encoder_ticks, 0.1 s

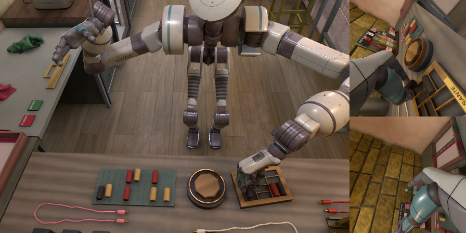R joints 40 63 54 143 53 -83 144, 526 -486 455, 92 37 15, 40 -86 -32, 119, tips 21 -14 152, 30 130 154, 6 130 155. L joints 127 55 -90 105 89 -41 -33, 820 147 72, 46 1 -89, -22 97 -11, 7, tips 21 -38 153, 24 -76 155, 9 -55 79. Torso joints 287. Base. Camera 1211 -49 981, -61 -9 -78, -10 99 -4
2500,2768,2665,3680,2655,1103,3687,119,21,-14,152,30,130,154,6,130,155,3497,2670,1019,3247,3061,1583,1671,7,21,-38,153,24,-76,155,9,-55,79,287,0,0,2048

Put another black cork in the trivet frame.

2500,2768,2665,3680,2655,1103,3687,119,21,-14,152,30,130,154,6,130,155,3495,2670,1015,3253,3038,1588,1697,0,22,-47,151,25,-67,153,9,-55,79,287,0,0,2048
